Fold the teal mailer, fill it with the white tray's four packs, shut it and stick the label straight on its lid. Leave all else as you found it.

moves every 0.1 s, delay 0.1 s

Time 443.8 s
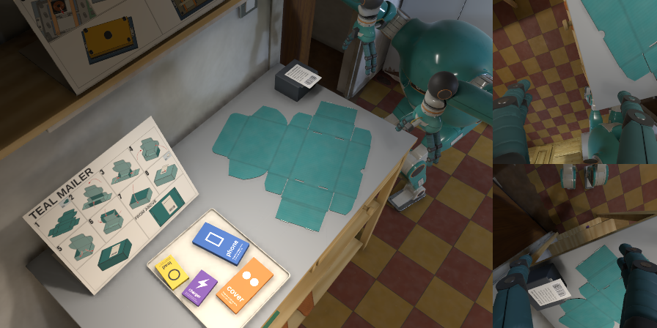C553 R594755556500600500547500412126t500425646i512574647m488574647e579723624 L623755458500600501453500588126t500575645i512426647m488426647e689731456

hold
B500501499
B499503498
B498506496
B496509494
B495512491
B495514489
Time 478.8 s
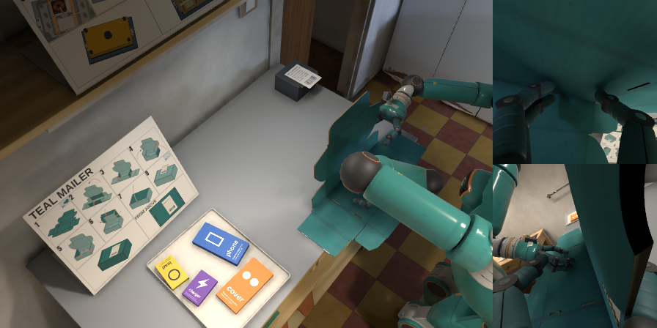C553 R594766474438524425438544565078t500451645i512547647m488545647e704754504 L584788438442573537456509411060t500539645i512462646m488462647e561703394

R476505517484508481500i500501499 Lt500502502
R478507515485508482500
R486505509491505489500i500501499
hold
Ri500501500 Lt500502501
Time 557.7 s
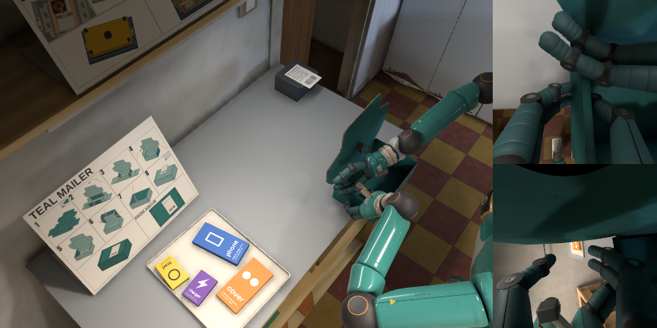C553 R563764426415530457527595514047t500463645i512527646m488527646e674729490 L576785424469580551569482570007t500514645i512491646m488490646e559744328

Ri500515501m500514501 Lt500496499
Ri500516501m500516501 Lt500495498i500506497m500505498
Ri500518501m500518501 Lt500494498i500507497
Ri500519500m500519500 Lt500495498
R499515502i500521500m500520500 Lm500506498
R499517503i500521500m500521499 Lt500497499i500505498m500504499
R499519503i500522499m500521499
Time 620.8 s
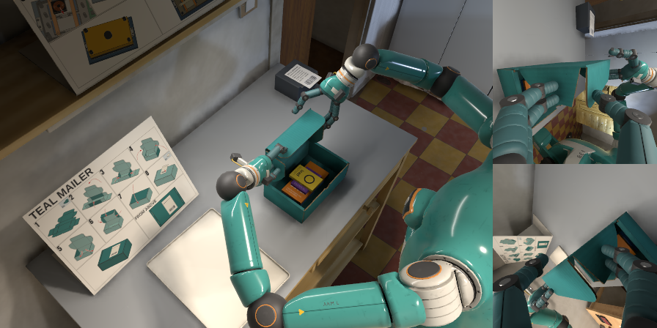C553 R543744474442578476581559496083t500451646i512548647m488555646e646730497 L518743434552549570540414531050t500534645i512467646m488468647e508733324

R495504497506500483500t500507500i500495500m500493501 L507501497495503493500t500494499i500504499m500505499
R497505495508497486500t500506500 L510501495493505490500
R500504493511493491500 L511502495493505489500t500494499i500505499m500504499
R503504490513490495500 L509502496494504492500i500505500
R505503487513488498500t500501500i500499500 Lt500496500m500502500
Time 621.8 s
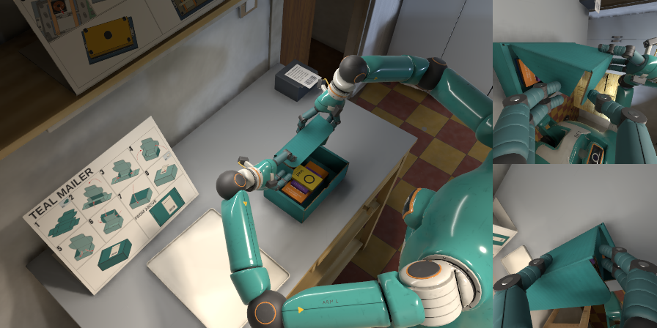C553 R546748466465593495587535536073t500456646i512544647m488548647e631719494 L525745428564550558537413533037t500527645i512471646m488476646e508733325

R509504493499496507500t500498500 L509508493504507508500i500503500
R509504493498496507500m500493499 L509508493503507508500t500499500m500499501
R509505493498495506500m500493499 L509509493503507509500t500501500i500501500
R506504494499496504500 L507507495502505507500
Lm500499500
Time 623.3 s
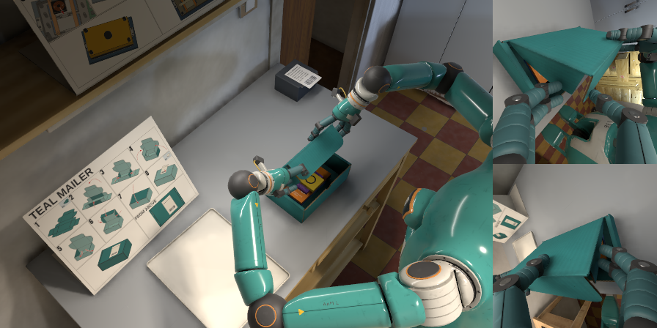C553 R554752461449585487574551543073t500453645i512544647m488542647e647727498 L531752423562562548564424514039t500530645i512473646m488475646e508734324

R507509495500494505500m500499500e515514500 L507510495501506510500
R507509495499493505500t500505500 L506511495500506510500
R507510495499493505500 L506511496499505511500i500500501m500499500e498493500
R507510497500493505500t500505500m500499500 L505510496498504512500t500499500i500499500m500498500e498490500
R507510498501492504500 L505509496498503512500t500501500i500498500m500496500
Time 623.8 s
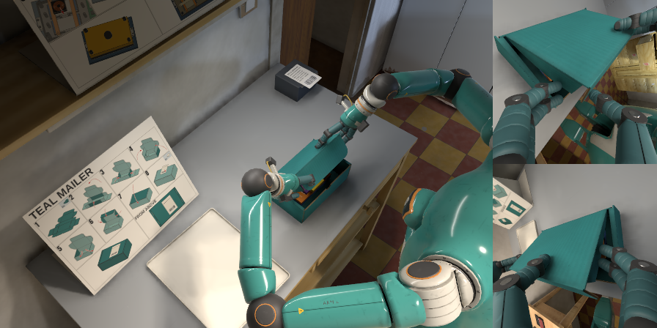C553 R558757458443580479563558552072t500454646i512544647m488543647e655733498 L534758420553574542579439507039t500530645i512472647m488474646e508732323

R506509498503491501500 L504507498498502512500i500498500m500496500
R505508498503492499500m500500499 L502505499497501512500
R503504499502496499500 L502504499497501512500m500499500
R501503498502498499500t500505500 L502504500497500512500t500498500i500502500m500502500
R501505497504495499500 L503505501495498513500t500494499i500506499m500505499
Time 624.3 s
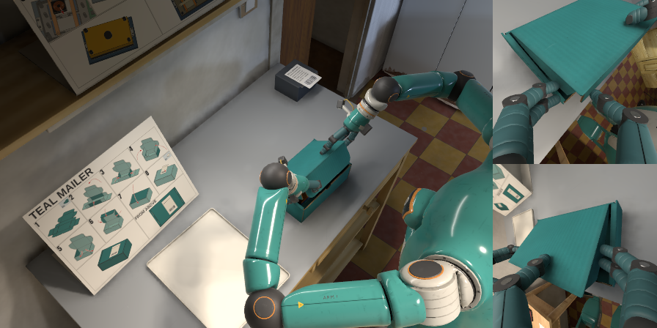C553 R560760457445580476556557561073t500455646i512545647m488544646e659735498 L536762418536586536591459507045t500532645i512469647m488471646e507727325

R501505496505494498500 L503506502494495514500
R501504497503496498500 L502506502493494515500t500494499
R500503498502497499500i500497500 L501505502494494514500t500495499i500506499m500503500
R501505497504496498500 L501505502496495512500
R501506496506495498500i500496500 L502505501497496510500t500495499i500506499m500503500
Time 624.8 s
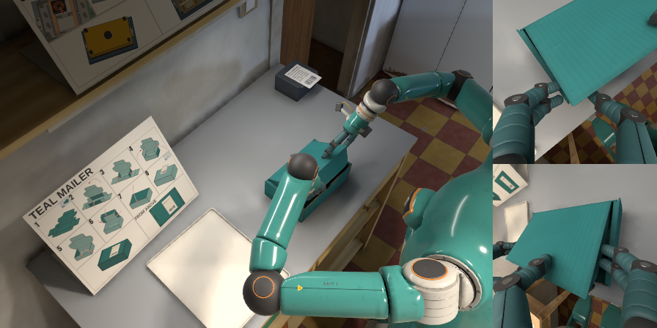C553 R561762456449583477552552568072t500456646i512546647m488545646e657734498 L536765419510596528597485519036t500527645i512472647m488476646e506722333

Rt500502500m500498501 L502505501498496510500t500495499i500507499m500503500
R501504498502498499500i500495500 L502506501499496509500t500494499m500503500
R502507498502496499500t500501500i500494500 L502509500500497509500t500493498i500508498m500504499
R502508497502495500500 L502510499500499508500t500493499i500509498m500504499
R501505498502497500500i500493500m500498500 L502506500t500493499i500509498m500504499
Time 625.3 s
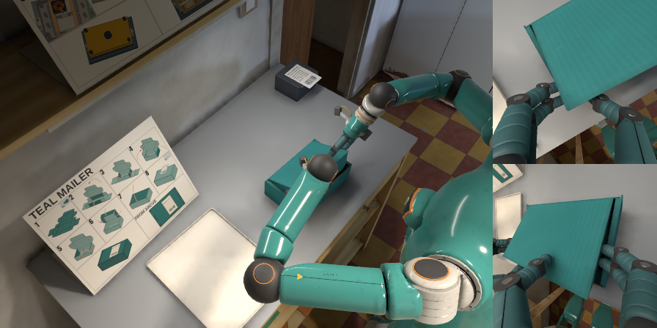C553 R562765455452585478549547574072t500456646i512546646m488544647e655734498 L537769418491596525597503525029t500523644i512474647m488480645e507722339

Rt500501500 Lt500498500i500506498m500500501
Ri500493500 Li500505499
Rt500501500i500493500 Li500504499
R501501500m500501500 L500499497t500500501i500503500m500498501
R505502503499501500500t500501500i500492500 L500494490
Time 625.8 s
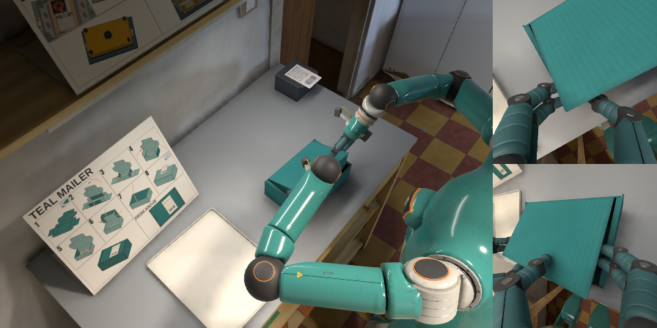C553 R562766455452585478548546575071t500455646i512545647m488542647e656734498 L537770418489596525597505525026t500522645i512476646m488481645e507722340

R509501506499502500500t500501500m500502500 L500488486
R511501507500503500500m500504500 L500484487m500499500
R509502507500502501500i500497500m500506500 L500483488t500502500i500499500m500497501
Ri500504500 L500482490t500502500
R502501502i500505500m500501500 L500481490
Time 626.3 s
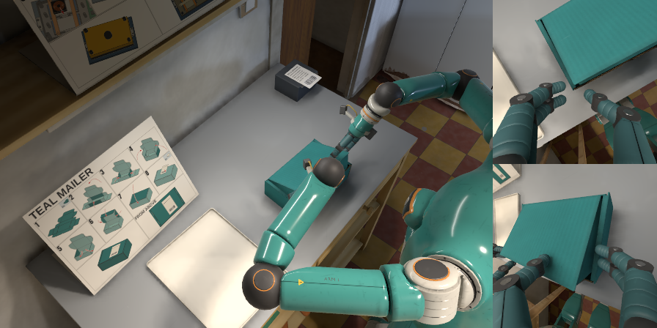C553 R566766458450584479550548573071t500453645i512538647m488544647e661734498 L537762411489596525597505525028t500523646i512478647m488479646e506718334

Rt500504500i500505500 L499481490
R501501500502501498500i500503500 L500484492m500499500
R500502498507502493500 L500492496
R499502496511503489500t500505500
R499502495513504488500
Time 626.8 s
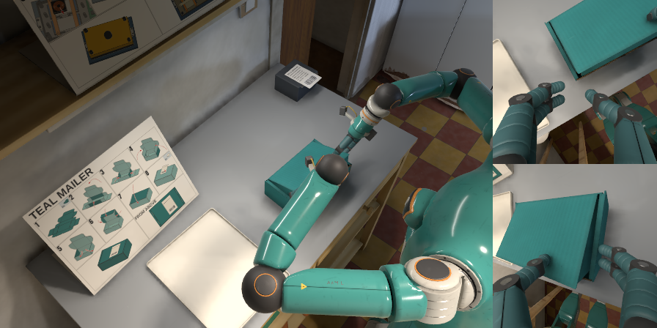C553 R566766457456588485554539575072t500454645i512543647m488544647e659733499 L537755408489596525597505525030t500524646i512477647m488477647e505713331

R499503495513504489500
R500503495513503489500
R500503495513503488500t500501500
R501503495513504488500
R501503495512504489500t500499500e466482491
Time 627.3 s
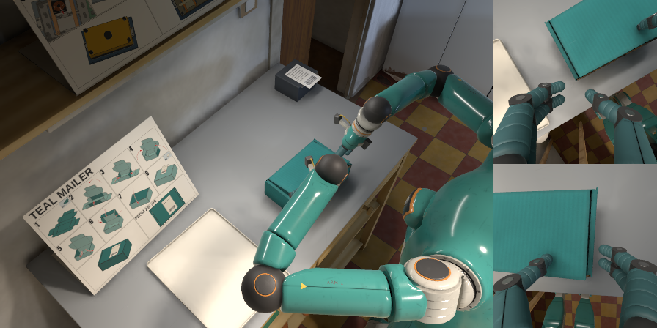C553 R567768455475596511564508576069t500458645i512543647m488544647e639728496 L537755408489596525597505525030t500524646i512477647m488477647e505713331

R501503495512503488500e466476490
R501503495513503488500e466476486
R500503494513504489500t500499500e467477483
R501503495510503490500t500499500e473482485 L500500500
R501502497505501494500t500498500e485492492
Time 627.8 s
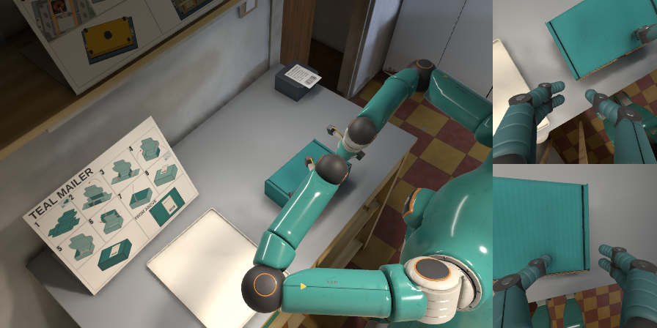C553 R567769453497594535568476570070t500457645i512543647m488544647e621716489 L537755408489596525597505525030t500524646i512477647m488477647e506713331

hold
hold
hold
R500499500t500498501e500494500
R500497500e500489499
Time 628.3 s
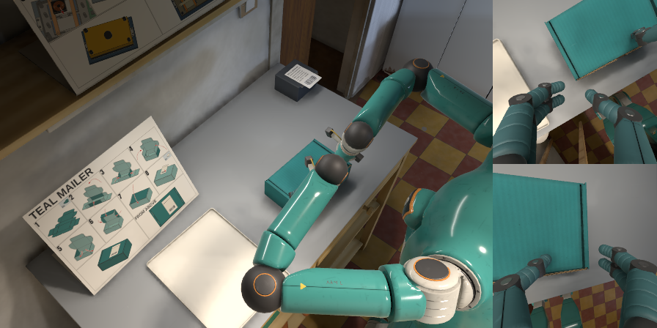C553 R568769453500593537568473569071t500456645i512543647m488544647e617714487 L537755408489596525597505525030t500524646i512477647m488477647e505713331

R500495500e500488499
R500495499e500490500
R500498499500500500500t500501500
R500499500
hold
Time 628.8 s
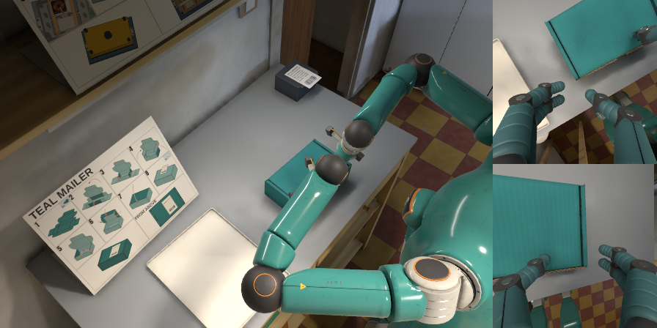C553 R568767453500593537567472569073t500454646i512543647m488544647e617709487 L537755408489596525597505525030t500524646i512477647m488477647e505713331

hold
R500485500t500506500i500493500m500493500e501480499 L479501492504492499500t500506500i500493500m500494500
R500473500t500511500i500488500m500488500e502464498 L458503484508484498500t500504500i500496500m500496500
R500479499t500511500i500488500m500488500e502473498 L451503479509482498500t500511500i500489500m500488500
R500495499t500512500i500489500m500489500 L452504480509482498500t500503500i500497500m500497500
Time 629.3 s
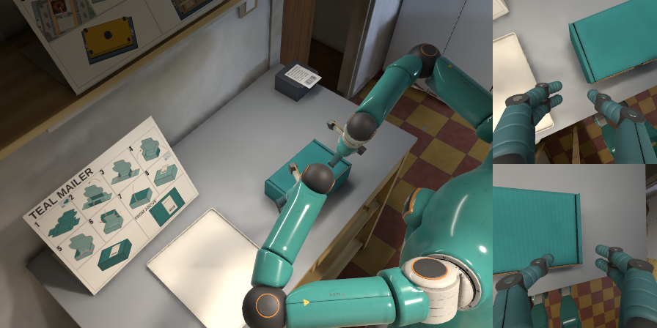C553 R568760453500593538567472569058t500461646i512536647m488537647e618701487 L525756403486594530592501539038t500528646i512473647m488473647e506713320

Rt500507498i500495499m500495499 L452502482509482498500t500510500i500490500m500490500e512490455
R500500501t500503500i500497500m500497500 L452503482509482498500t500503500i500497500m500497500e514488460
Rt500507498i500495499m500495499 L451503481509482498500t500511500i500489500m500489500
Rt500514497i500489498m500490498 L452503481509482498500t500503500i500497500m500497500
Rt500503500i500498500m500498500 L453504481509482498500t500510500i500490500m500490500
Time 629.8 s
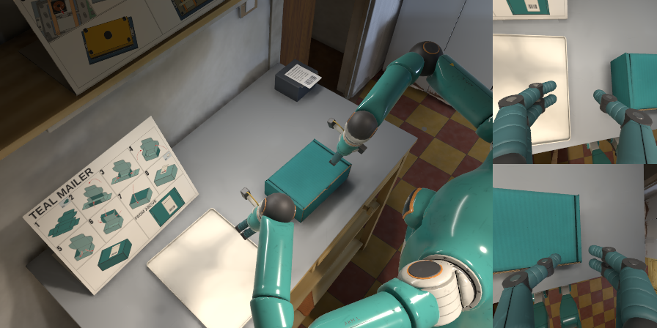C553 R568759453500593537567472569038t500472645i512527646m488528646e618698486 L499757393478589540573488567060t500539646i512462647m488462647e513708297

Rt500496501i500503501m500502501 L456502483508483498500t500515500i500484500m500484500
Rt500492502 L472502489505489499500t500521500i500477500m500477500
Lt500527500i500475500m500478500
Ri500501500 L500500500t500518500i500479499m500480499
Lt500512499i500488499m500487499
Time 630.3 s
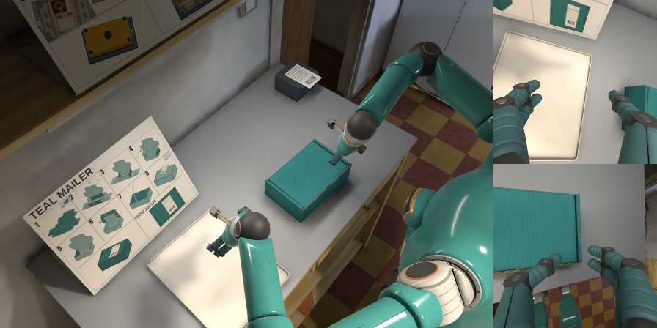C553 R568759453500593537567472569039t500471645i512528647m488528647e618698486 L484758387472586543558479579112t500566646i512436647m488437648e517706289

L500500500t500505499i500494499
Li500498500
Lm500499500 B499497500
B498492500
B497485500
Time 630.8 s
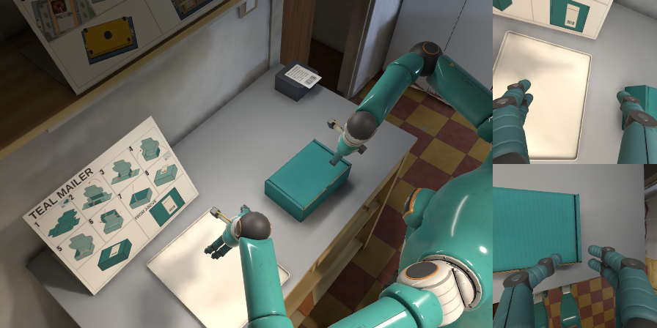C553 R568759453500593537567472569040t500471645i512528647m488528647e618698486 L484758387472586543558479579126t500574645i512427646m488427647e517706289

B496478501
B496473501
B495470500
B494468500
B494467501
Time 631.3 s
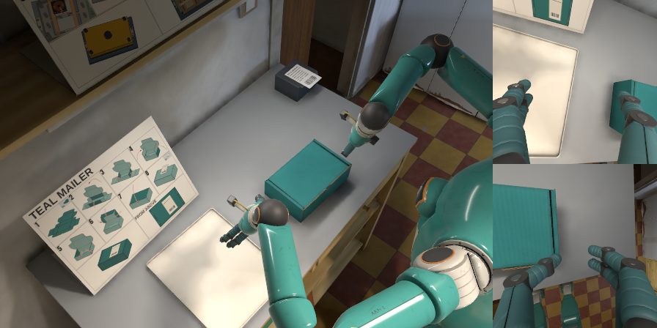C553 R579759462500593537567472569040t500471645i512528647m488528647e628698494 L495758396472586543558479579126t500574645i512427647m488427647e527706297

B494467501
B494468501
B495472500
B496477500
B497484500
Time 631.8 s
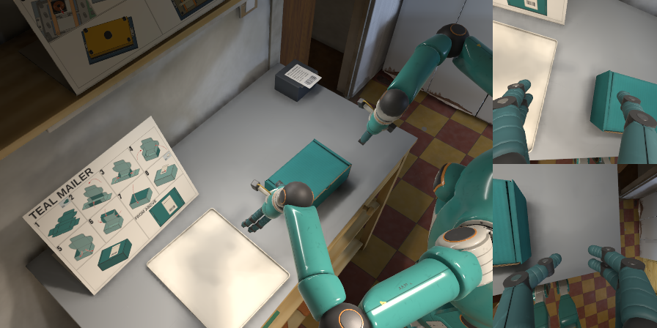C553 R593759473500593537567472569040t500471645i512528647m488528647e641698506 L509758407471586543558480579126t500574645i512427647m488427647e541706308

B498490501
hold
hold
hold
hold
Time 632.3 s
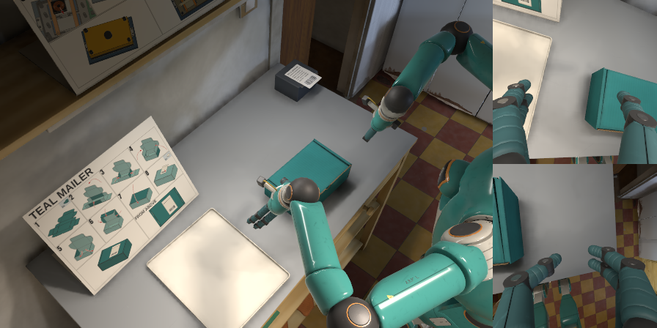C553 R595759475500593537567472569040t500471645i512528647m488528647e645698509 L511758409471586543558479579126t500574645i512427647m488427647e545706311

hold
hold
hold
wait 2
R500502498498500500500
R501505493495499499500
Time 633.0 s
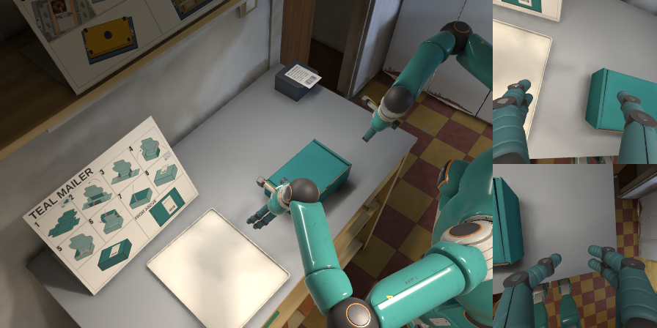C553 R595759475500593537567472569040t500471645i512528647m488528647e645698509 L511758409471586543558479579126t500574645i512427647m488427647e545706311

R502508489491499498500
R502511484487499497500
R502513479484499497500e504510504
R502513473480499497500e505512504
R502511469476499498500e507516506
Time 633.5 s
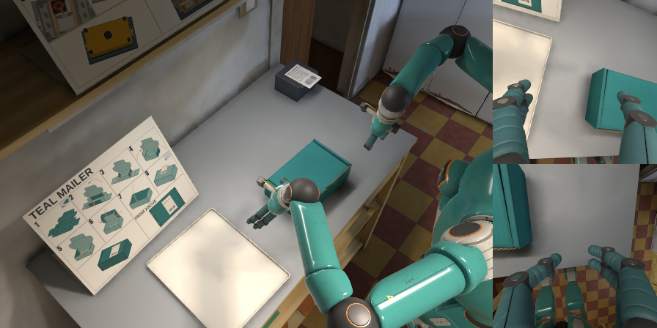C553 R596764467503598519565484574040t500471645i512528647m488528647e646703510 L511758409471586543558479579126t500574645i512427647m488427647e545706311

R501509465473500498500e508520507
R499505462470501499500e509523506
R495497460467502501500e511523506
R491490459464505502500e513526506
R486483463462508503500e515529506
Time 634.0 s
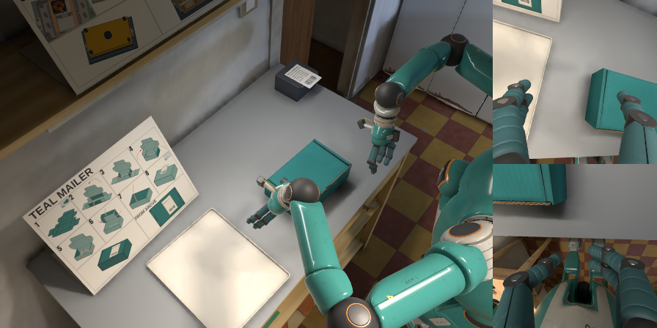C553 R596767446506594466565522572040t500471645i512528647m488528647e650713513 L511758409471586543558479579126t500574645i512427647m488427647e545706311

R480474470461512505500e518530506
R473468481460516507500e520531505
R466462494460520507500e522531504
R461459511461525506500e523529502
R458461528463529503500e524527502
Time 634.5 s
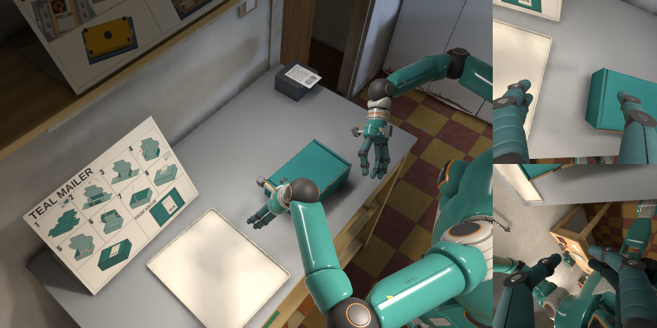C553 R583751431482547414573565520040t500471645i512528647m488528647e659729516 L511758409471586543558479579126t500574645i512427647m488427647e545706311

R457466544465531500500e524523501
R459475558467533497500e523520501
R463484568469533494500e522516501
R467495578470533491500e520515501
R472501585471534489500e518512500
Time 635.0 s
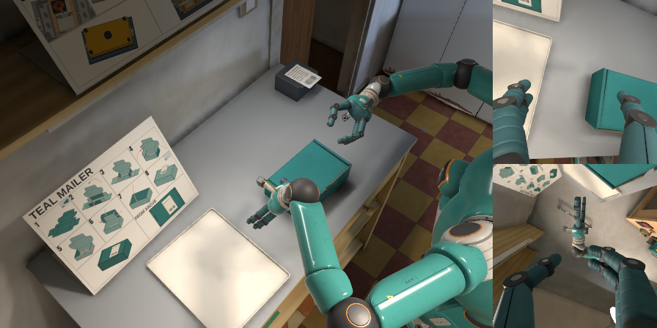C553 R559734456432494427561550439040t500471645i512528647m488528647e671740517 L511758409471586543558479579126t500574645i512427647m488427647e545706311

R477507591470534487500e516511499
R483509595469533486500e511509498
R488510595467531487500
R495508591465529489500e502507497
R501511586463527489500e499507497
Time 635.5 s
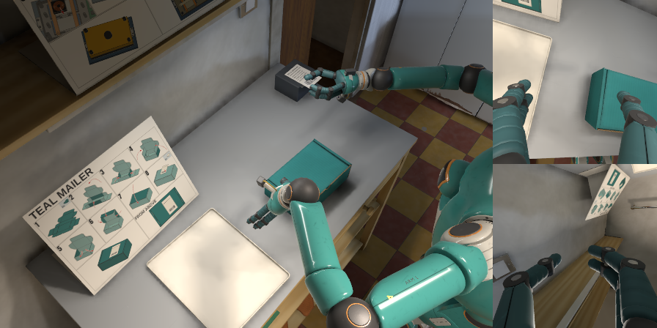C553 R546736508401491486514491401040t500471645i512528647m488528647e678744517 L511758409471586543558479579126t500574645i512427647m488427647e545706311

R507516577461524489500e497507497
R512521564460521490500e496508496
R516524551461518491500e496507496
R518526539462514491500e496506496
R517527526463510492500e496506497
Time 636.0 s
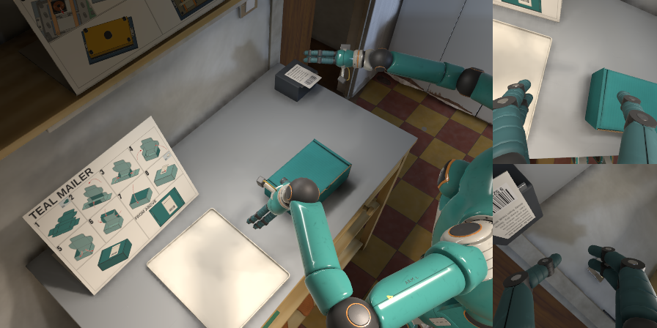C553 R550747548405518526469430436040t500471645i512528647m488528647e678747515 L511758409471586543558479579126t500574645i512427647m488427647e545706311

R516525514464507494500e497505498
R516521507466505495500e498504498
R514515500469502496500e498502498
R512513494471500497500e498502498
R512509492473499498500e499503498
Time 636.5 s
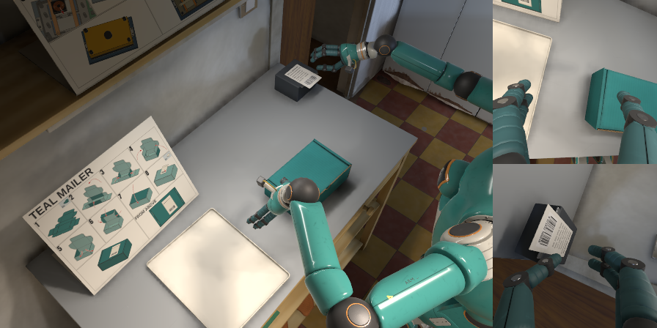C553 R559760555412545515454411495040t500471645i512528647m488528647e676750514 L511758409471586543558479579126t500574645i512427647m488427647e545706311

R510505491477498499500e499502498
R509502490480497500500e499502499
R508500490482497500500e499502499
R507500491485497500500
R505497492488497501500
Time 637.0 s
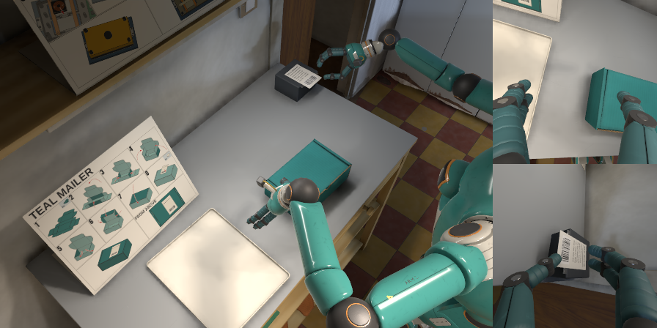C553 R565763549413549491451418531040t500471645i512528647m488528647e676751513 L511758409472586543558479579126t500574645i512427647m488427647e545706311

R504497494491498501500
R503498496494499500500
R502499498497499500500
hold
hold
